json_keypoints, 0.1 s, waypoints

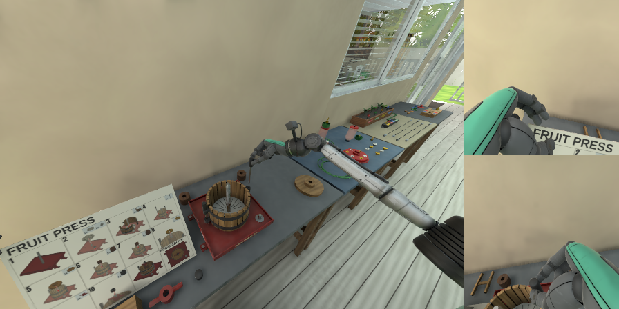R 563 -117 311, -12 75 -65, 99 16 0, 5, tips 15 31 124, 16 56 126, 7 45 63, -10 42 56, -22 42 51. L 286 523 305, 58 -49 -65, -64 -77 1, 28, tips 15 -25 124, 24 -68 126, 6 -68 125, -10 -40 66, -22 -39 59. Base. Camera 93 -5 675, 81 -5 -58, -6 -100 0
{"right": {"points": [577.6, -207.5, 388.6, 550.7, -119.3, 310.8, 575.2, -115.4, 310.7], "thumb": [15.3, 31.0, 124.3], "index": [16.2, 56.3, 125.6], "middle": [6.6, 45.3, 62.9], "ring": [-10.1, 42.4, 56.0], "little": [-22.0, 42.1, 50.6]}, "left": {"points": [215.9, 581.9, 382.5, 270.6, 504.8, 304.8, 300.9, 541.5, 304.3], "thumb": [15.0, -25.4, 124.3], "index": [23.7, -68.2, 125.6], "middle": [6.2, -67.8, 125.1], "ring": [-10.0, -40.4, 66.3], "little": [-21.6, -39.0, 59.4]}, "base": [0.0, 0.0, 0.000]}

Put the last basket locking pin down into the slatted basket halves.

{"right": {"points": [564.7, -203.9, 380.8, 540.2, -115.4, 302.9, 559.9, -112.2, 302.8], "thumb": [16.0, 41.7, 121.6], "index": [18.1, 44.5, 121.5], "middle": [6.6, 45.2, 62.7], "ring": [-10.6, 41.9, 56.7], "little": [-21.6, 42.1, 50.4]}, "left": {"points": [216.3, 581.7, 382.6, 270.5, 504.0, 305.0, 301.7, 541.7, 304.5], "thumb": [14.4, -24.8, 124.5], "index": [23.7, -67.9, 124.6], "middle": [5.5, -67.7, 124.8], "ring": [-10.1, -41.3, 64.8], "little": [-20.8, -39.1, 57.8]}, "base": [-0.2, 0.1, -0.001]}
